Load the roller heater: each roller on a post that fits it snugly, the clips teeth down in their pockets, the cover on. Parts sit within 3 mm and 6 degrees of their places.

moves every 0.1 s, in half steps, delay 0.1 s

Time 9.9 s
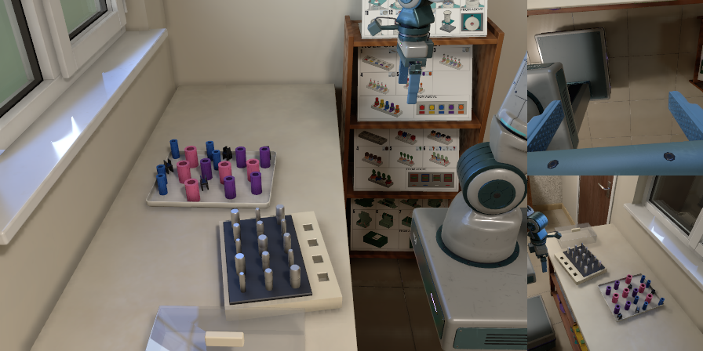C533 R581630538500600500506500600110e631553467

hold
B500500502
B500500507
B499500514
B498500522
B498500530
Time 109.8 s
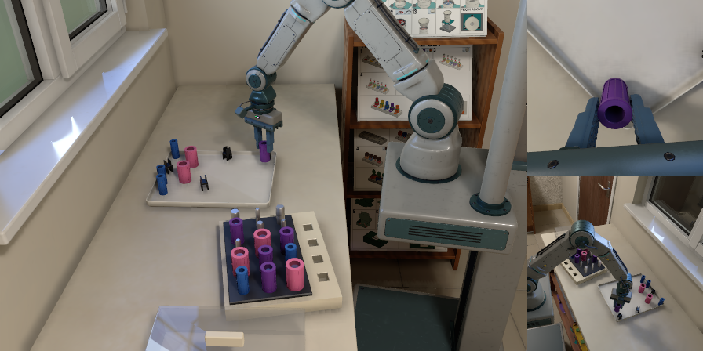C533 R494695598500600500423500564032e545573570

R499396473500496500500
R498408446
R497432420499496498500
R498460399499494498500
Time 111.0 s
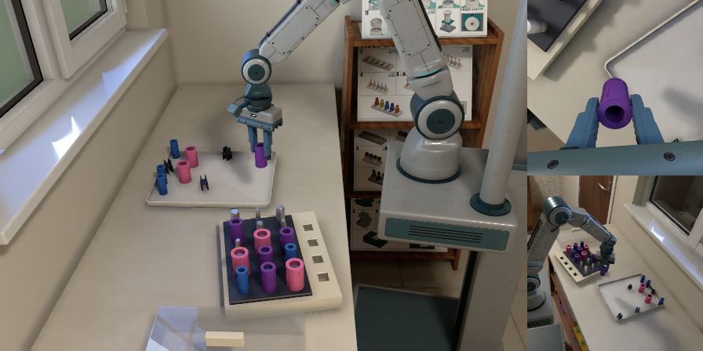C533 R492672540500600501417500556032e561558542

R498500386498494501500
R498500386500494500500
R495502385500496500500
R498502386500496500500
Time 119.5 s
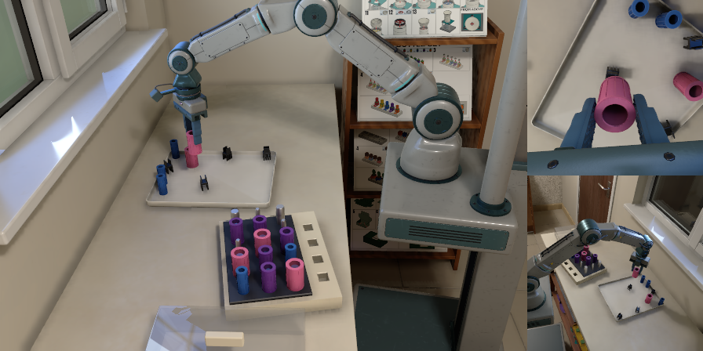C533 R450672565499600500443500582038e531581553

R580498421500484500500
R581498422500484500500e554446462
R581500422499484498500
R581500422499484498500
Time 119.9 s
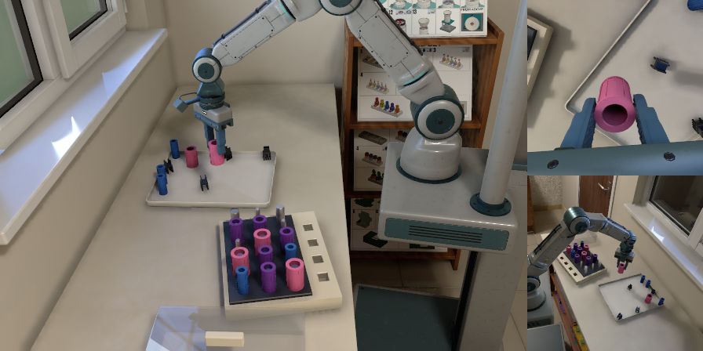C533 R467671548499600500434499575038e543569546

R579500423499484498500
R579498423500484500500
R578500421500484500500
R581500422500484500500
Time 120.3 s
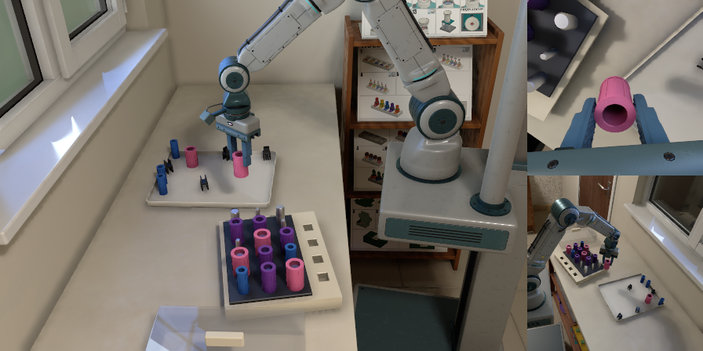C533 R483672532499600500426499567038e554561540

R581502422499486498500
R578506426499486498500
R566518434499488498500
R552526450500490500500
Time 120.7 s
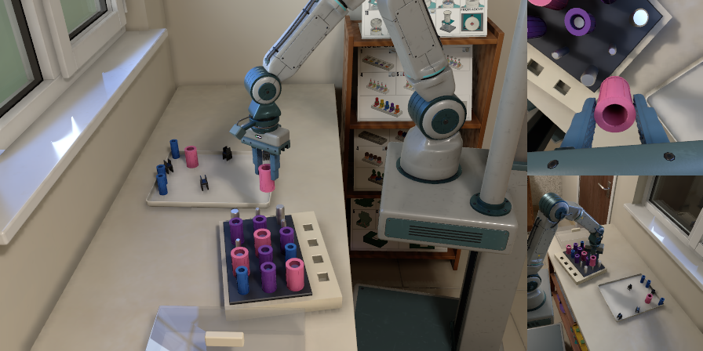C533 R497673517500600500420500560038e561558536

R529520473
R509508490
R500500500
hold
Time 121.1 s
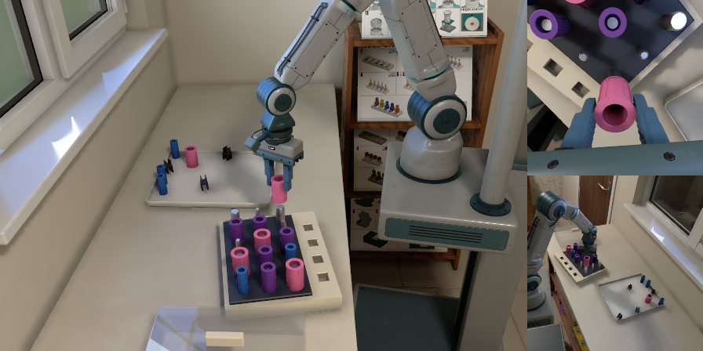C533 R503676512500600500418500557038e563557534

hold
hold
R500516500
R502532499
R502542499
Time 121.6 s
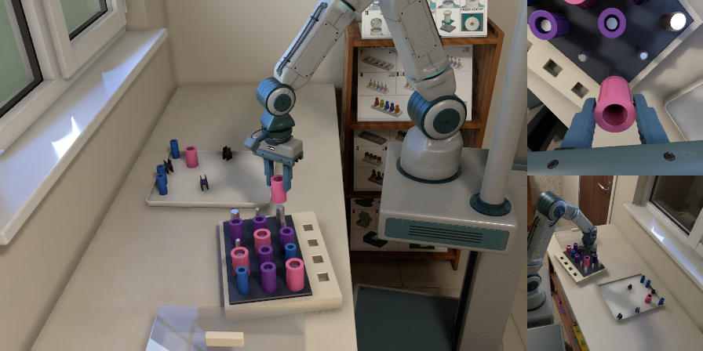C533 R502678512500600500418500557038e561558534

R500542500
R500552500
R500560500
R500548500
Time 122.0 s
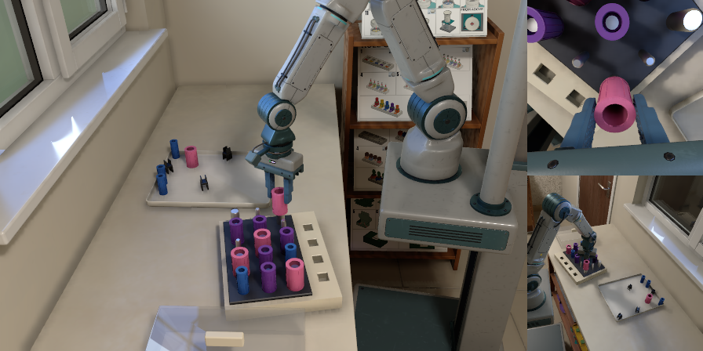C533 R503689512500600500418500557038e553562532

R500528500
R500512500
hold
hold
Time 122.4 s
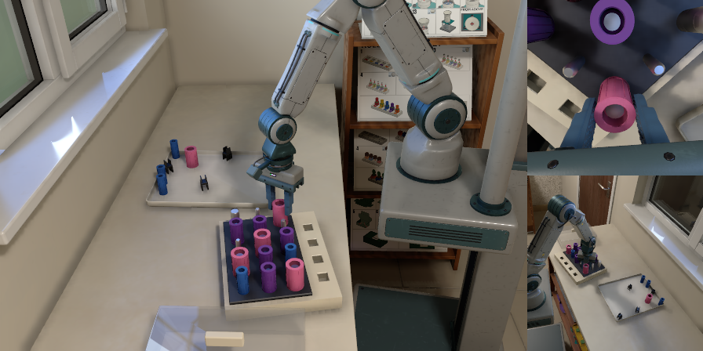C533 R503694512499600500418500557038e551564531

R500500500
hold
hold
hold
R500500500500500500515
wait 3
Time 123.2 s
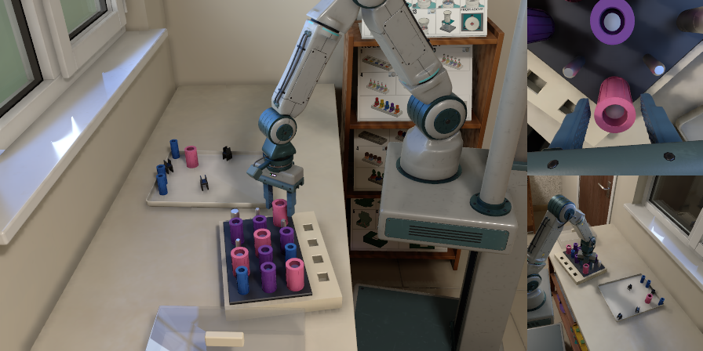C533 R503694512499600500418499557053e551564531

R500486500
R499452503
R489428517500502500500
R467432546498508501500
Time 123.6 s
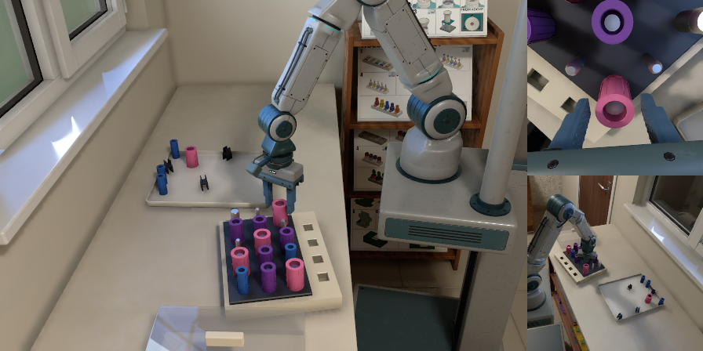C533 R502690512500600500418500557053e554562532

R447456572498512501500
R433482587498516501500
R430498591498518501500
R431504592498520501500
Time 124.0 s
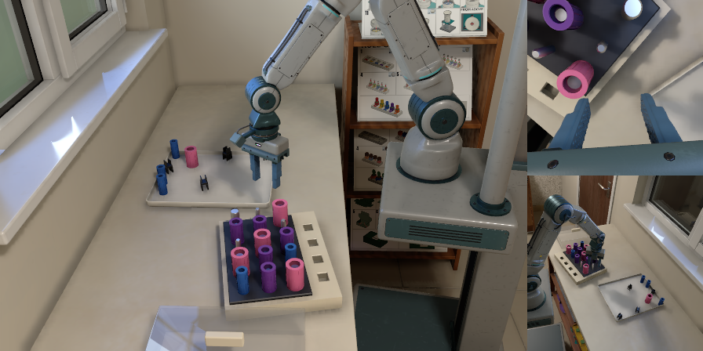C533 R493680525499600499423500564053e556560539

R431504592499522503500
R433506592499522503500
R431506592499522503500
R431506592499522503500
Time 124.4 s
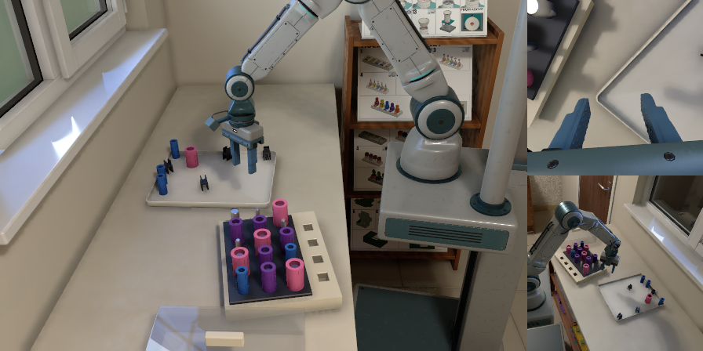C533 R477681547498600498435500576053e545567548

R431504592499522503500
R431506592499522503500
R431506592499522503500
R431506592499522504500
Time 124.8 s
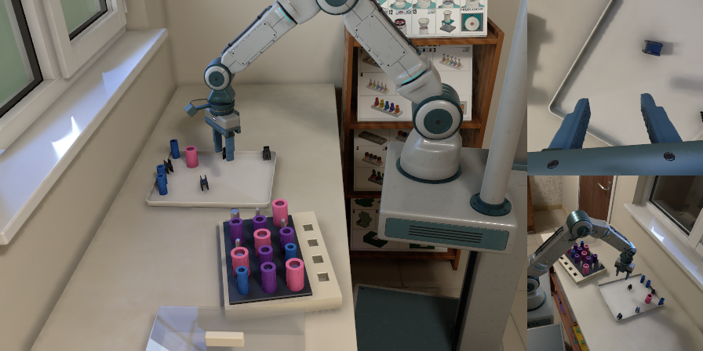C533 R463682567496600497448500585053e536576557

R431504592499522504500
R431504592499520503500
R433508592499520503500
R433514592499520504500
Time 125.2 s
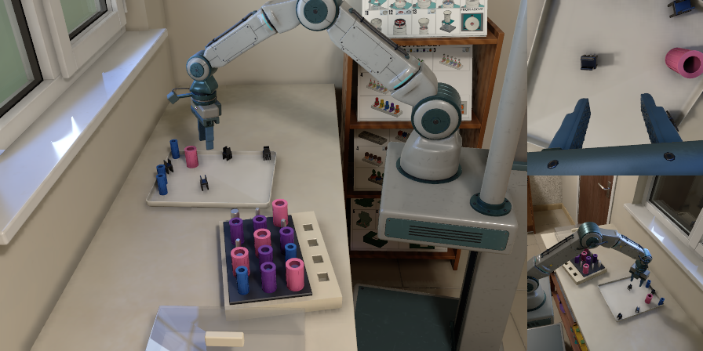C533 R448683586494600497462501592053e527589566

R438526583499518504500
R453544564501514502500
R470548540501508502500
R485530518501504502500
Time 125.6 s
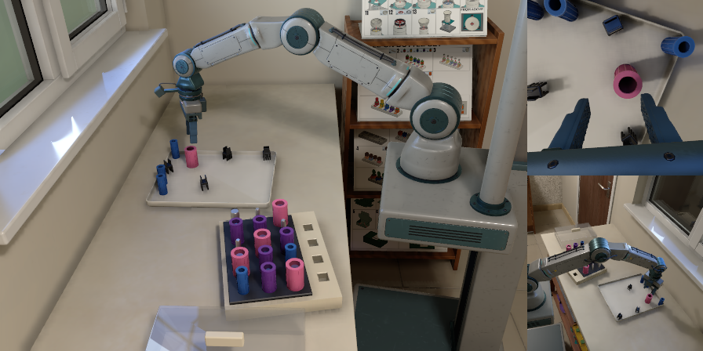C533 R437690602492600497473500596053e519606573

hold
hold
hold
hold
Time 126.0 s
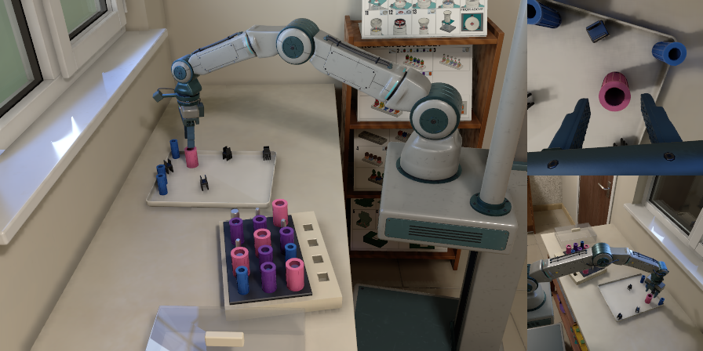C533 R436692603492600498474500597053e519608573

R500524500
R500548500
R500558500
R500546500
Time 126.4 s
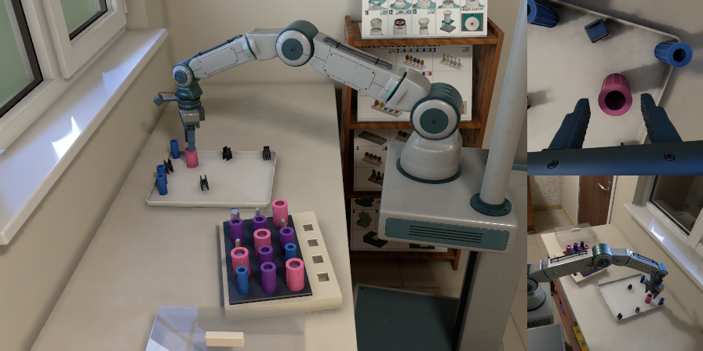C533 R436697603492600498474500596053e518610574

R500524500
R500508500
R500500500
hold
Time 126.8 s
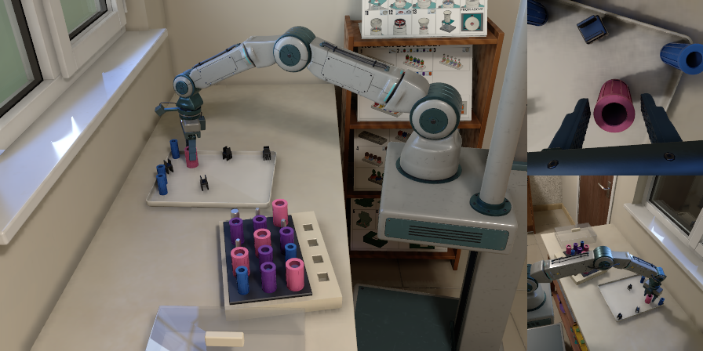C533 R436703603492600498474500596053e517613574

R500500500500500500480
hold
hold
hold
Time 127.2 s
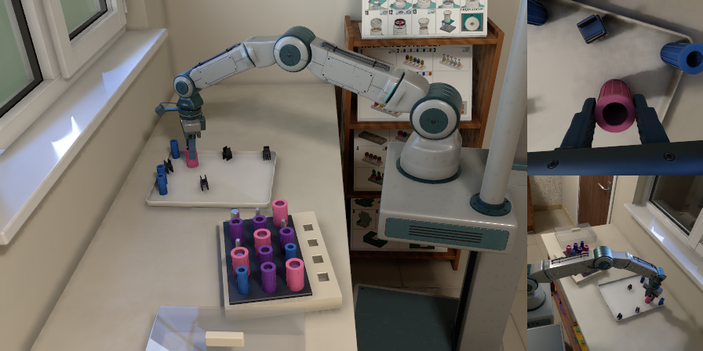C533 R436703603492600498474500596038e517613574

R500492500
R500460500500500500492
R501424497
R502398495500494500500
R506392487500490500500
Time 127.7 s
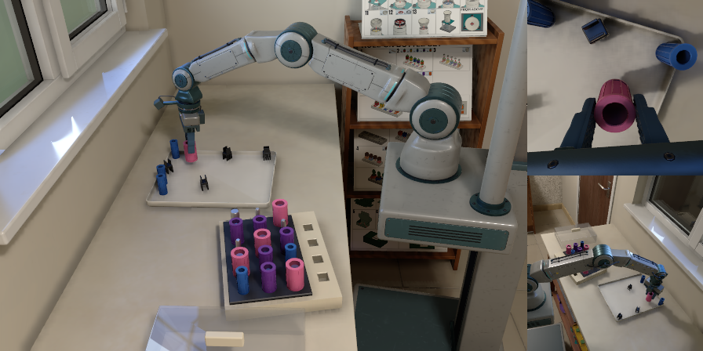C533 R436693603491600498473500596038e519606573

R516400462500486500500
R528418435500484500500
R537444413500482500500
R542470402499482498500
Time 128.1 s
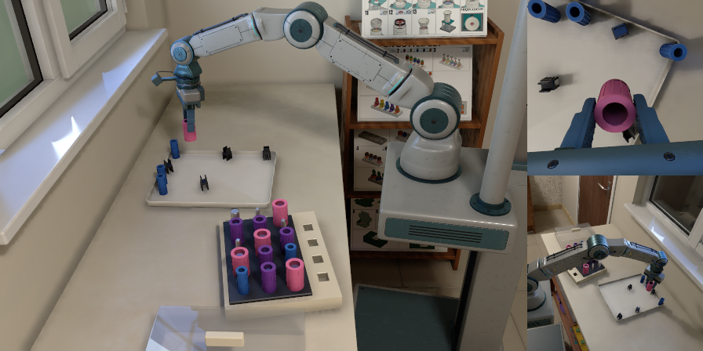C533 R440673594491600497464499593038e527590567

R543488395499482498500
R544496391499482498500
R545500393500482500500e532452448
R545500395500482500500
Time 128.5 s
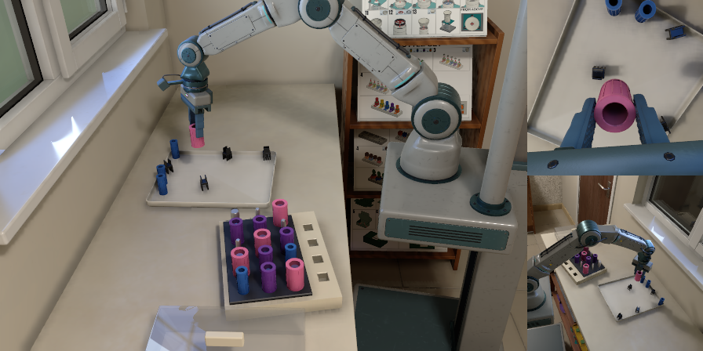C533 R448671574492600496453500588038e532581559

R545498395500480500500
R545498395499480498500
R545500395499482498500
R545500393500482500500
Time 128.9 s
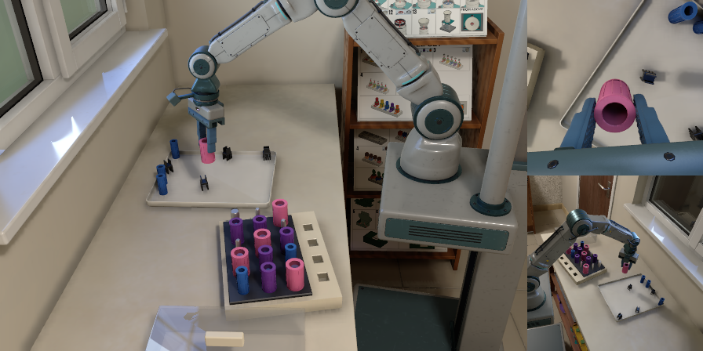C533 R458671549493600495440500580038e541571547

R545498393500482500500
R545498393500482500500
R545502393499482498500
R544506397500484500500
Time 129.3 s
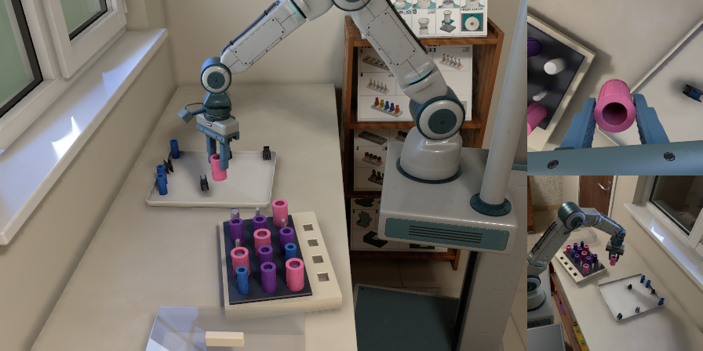C533 R466671529493600494431499572038e545567541

R539518412500486500500
R530526430498488501500
R516522460
R506508487
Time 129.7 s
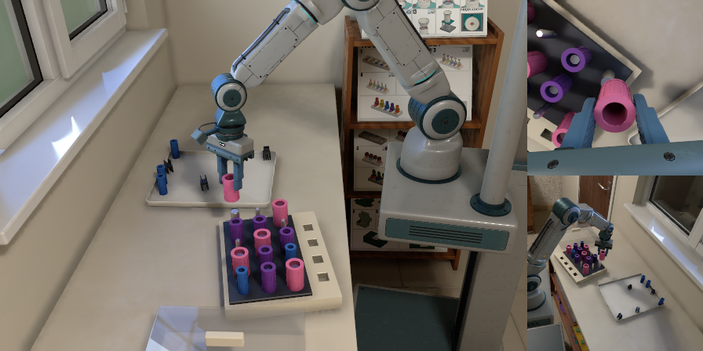C533 R474675509494600493423500564038e547566534

hold
hold
R499516503
R499534503
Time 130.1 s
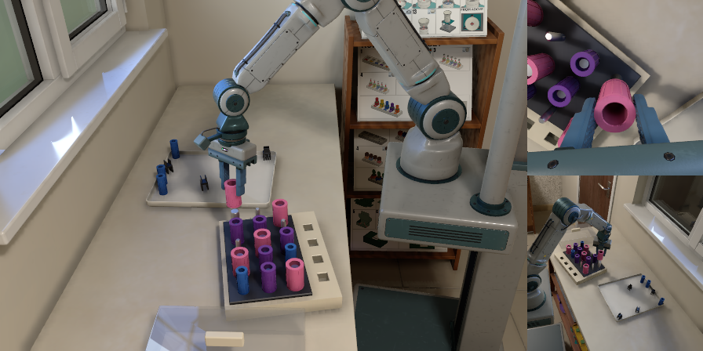C533 R475676509494600493423500564038e547566534

R499544503
R500544500
R500552500
R500558500
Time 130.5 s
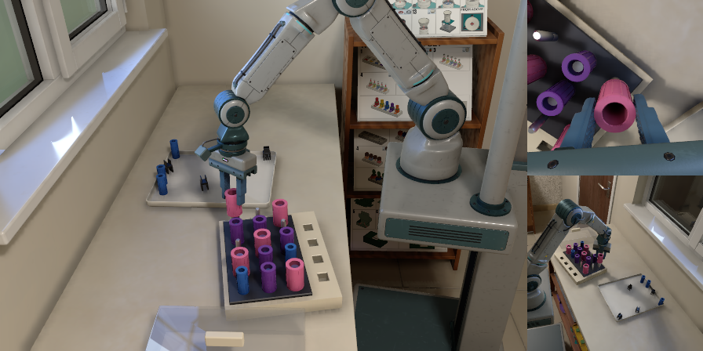C533 R475684509494600493423500564038e543569534

R501548502
R501528502
R501512502
hold
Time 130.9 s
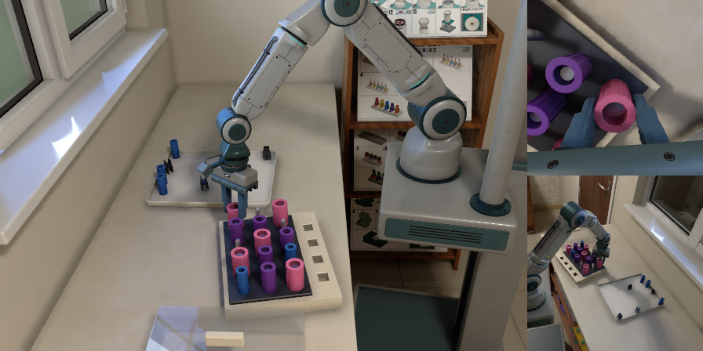C533 R475694509494600493423500564038e538574533

hold
R500502500502500499512
hold
R500500500
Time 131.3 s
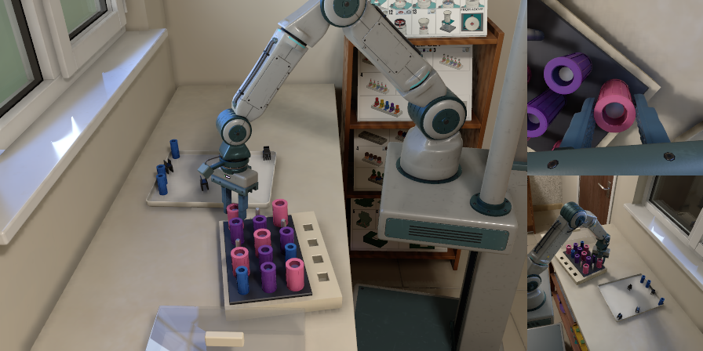C533 R475694509494600493423500564049e538574533

hold
R500480500
R499446503
R488426521498506501500
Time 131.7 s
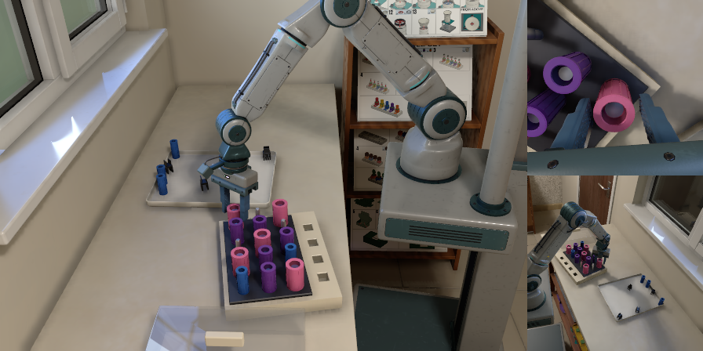C533 R475693509494600494423500564050e538573532

R475434554496514501500
R459460581495524504500
R451482594494530506500
R448498599494532506500
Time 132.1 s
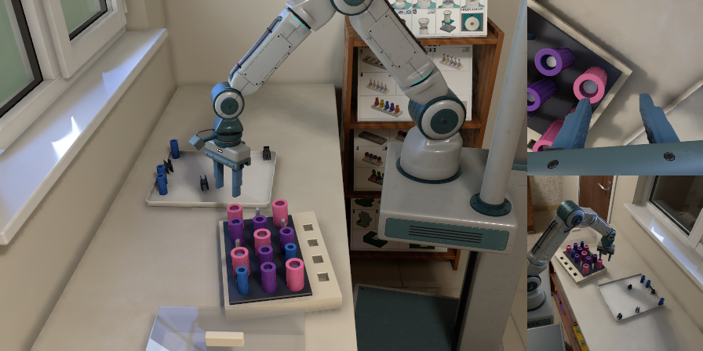C533 R469680521491599492432500573050e543569540

R447504602494534506500
R446504600494536508500
R448504599494536508500
R448504599497536510500
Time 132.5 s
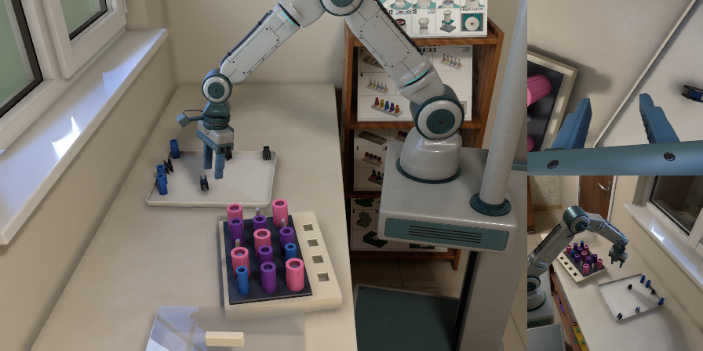C533 R458680542484598491452500588050e539573549

R450506598497536510500
R449504597497536510500
R450504598497538510500
R450504598500538511500
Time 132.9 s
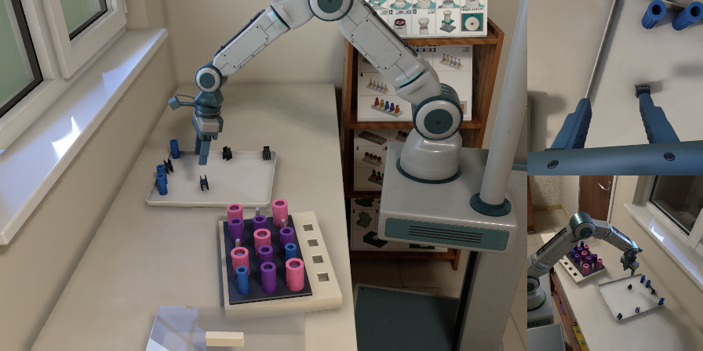C533 R449681561476597493473500596050e535576554

R450502598500536511500
R450504598500536511500
R449504601500536511500
R450504603501536510500
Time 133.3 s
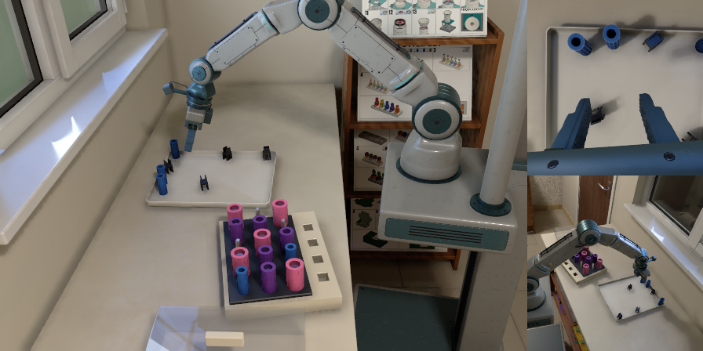C533 R437682584468595501504500600050e529585561

R450504603503536509500
R450508603503534509500
R449516601503532509500
R458530589503528508500
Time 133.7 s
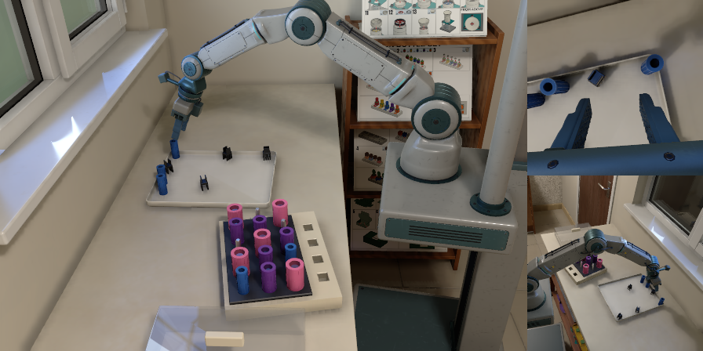C533 R428683603464593510526500597050e523594565

R470548564502522506500
R484546538502514506500
R493524515
R499504503501502502500
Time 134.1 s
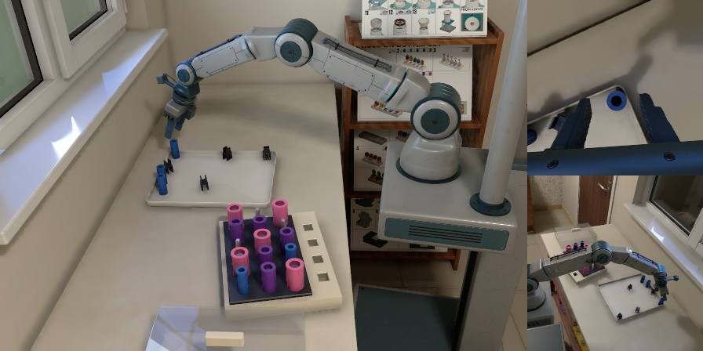C533 R421692618462591517542500591050e517609570

hold
hold
hold
R497524499
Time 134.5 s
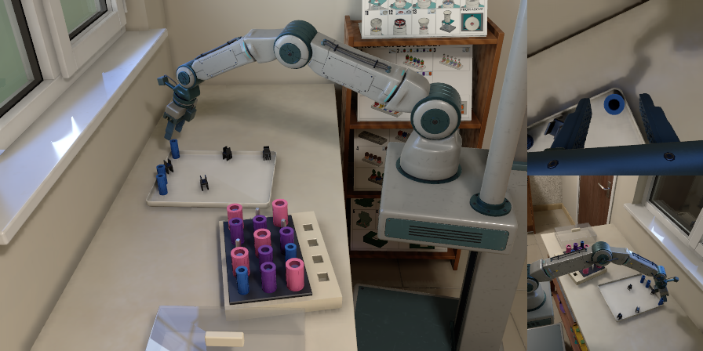C533 R421692618462591518542500591050e517609570

R494548500
R496558499
R498546501
R500524500
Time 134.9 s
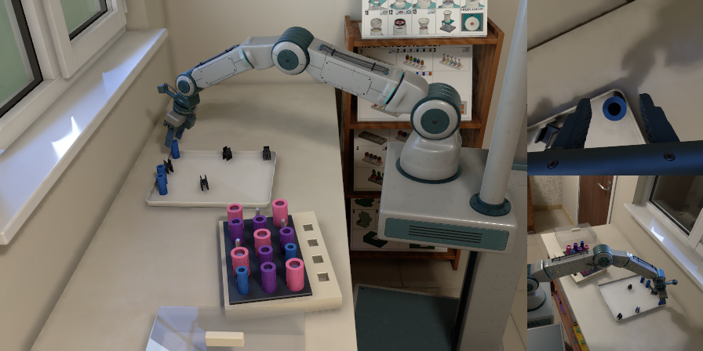C533 R420700618462591518542500591050e516613571

hold
hold
hold
R502500499500500500470
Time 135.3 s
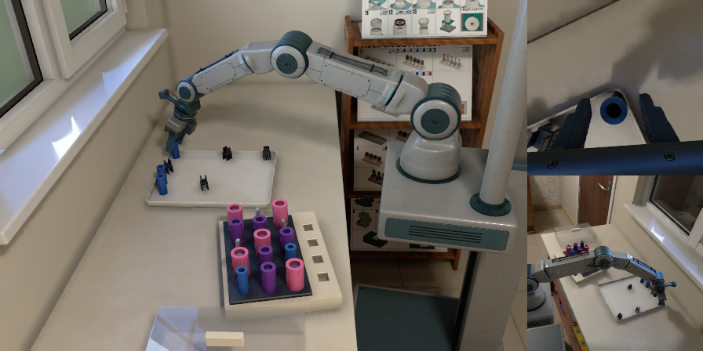C533 R420703618461591518542500591050e515615571

hold
hold
R500500500500500500493
R500494500
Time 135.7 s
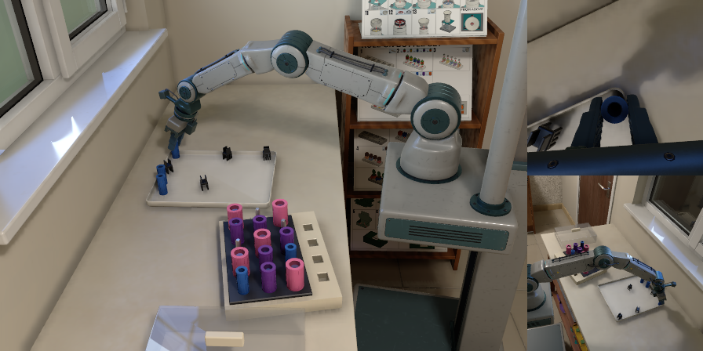C533 R420703618461591518542500591024e515615571

R500462500
R500426500500500500504
R503400497
R507396489500502500500
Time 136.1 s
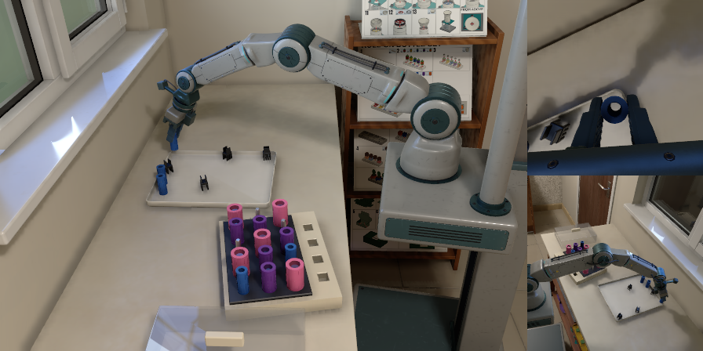C533 R420693618461591518542500591024e516611570

R521402469500504500500e523426458
R537418449499506498500e531416444
R552442426
R562468417501506497500
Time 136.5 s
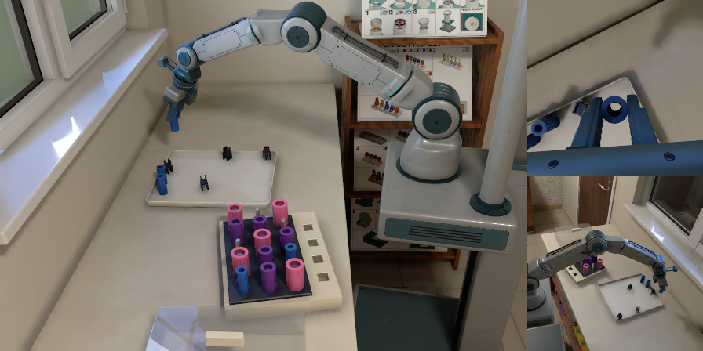C533 R427673608462591519545500589024e524591560

R564488411502506499500
R565496409500506500500
R566500411499506498500
R566500411499506498500
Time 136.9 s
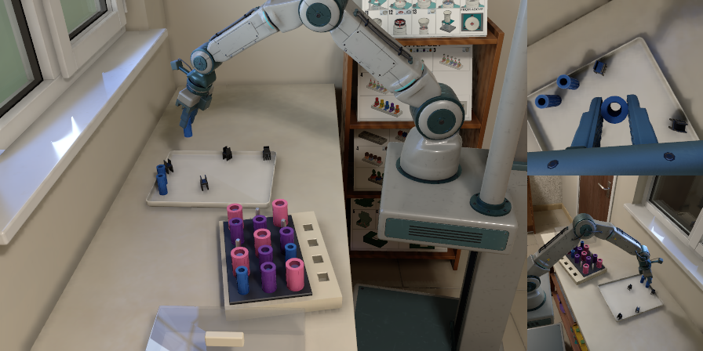C533 R439671591462590521548500588024e531580549

R565500409
R565500409500504500500
R566500411500506500500
R565500409499508498500
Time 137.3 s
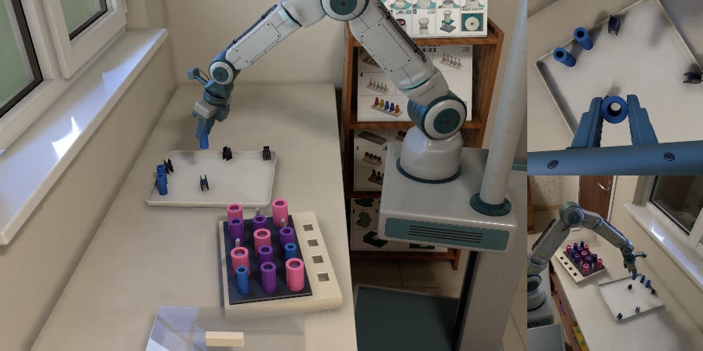C533 R454671570463590522552500586024e544568533

R565498409499506498500
R565498409500506500500
R566500411500506500500
R565502409502506499500
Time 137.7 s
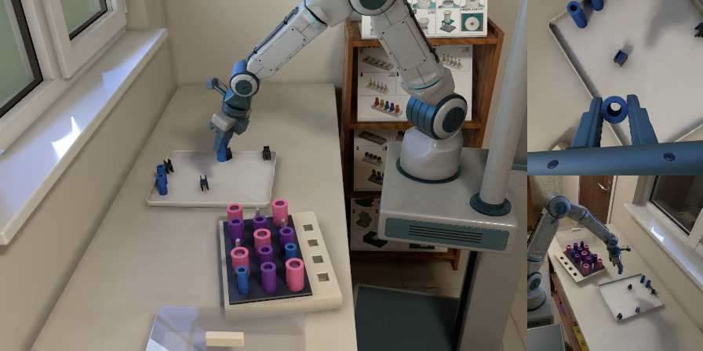C533 R468671550464590523556501583024e556563520

R564500411502506499500
R565500409499506498500
R565500409499504498500
R565500409500504500500
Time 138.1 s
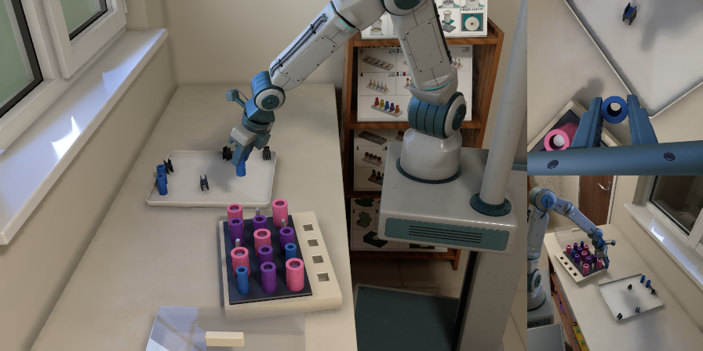C533 R481671531466591525559500581024e568561509

R565500409500506500500
R567500408500506500500
R566504411500504500500
R565508413500504500500
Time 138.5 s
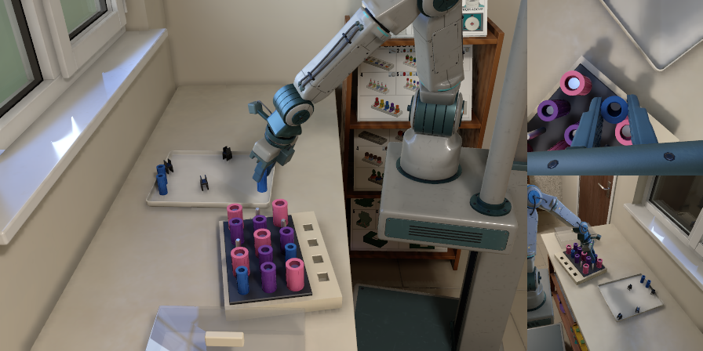C533 R495671512466590526562500578024e581560501

R554522426499504498500
R541532443499504498500
R523524469
R509508488
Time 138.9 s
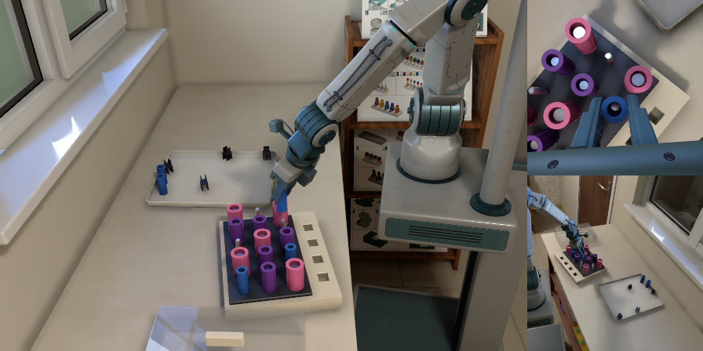C533 R504676499467591527564500577024e587563494

hold
hold
R497516499
R495530498
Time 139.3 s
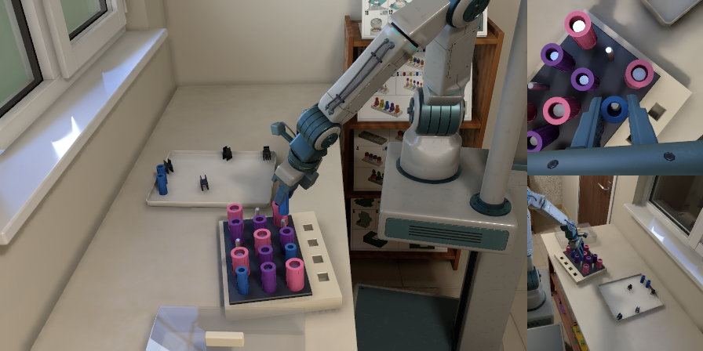C533 R504676499468591527564500577024e587563494

R495540498
R497542499
R503552501
R503560501
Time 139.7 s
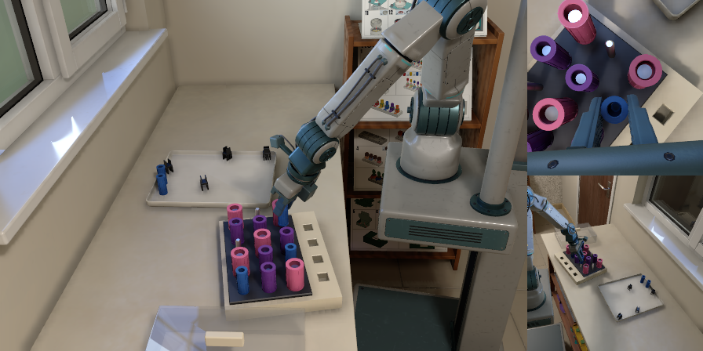C533 R503687499467591527564500577024e582568487

R500548500
R501530502
R501514502
hold
